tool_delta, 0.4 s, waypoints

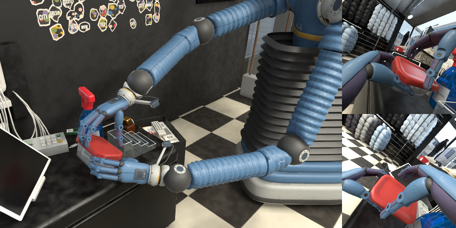R -190 505 760, -20 90 -38, -68 -40 -61, 116, tips 15 -23 140, 23 108 143, 6 108 142, -11 108 137. L -187 553 739, -85 12 52, 52 43 74, 77, tips 14 2 146, 23 -91 143, 5 -90 143, -11 -88 137. Camera 1045, 2 46 89, 100 -4 0

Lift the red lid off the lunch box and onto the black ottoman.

R498499515500500500480t500512501i500493500m500491500r500491500 L500500500500500500485t502453500i498536493m501519495r501509499
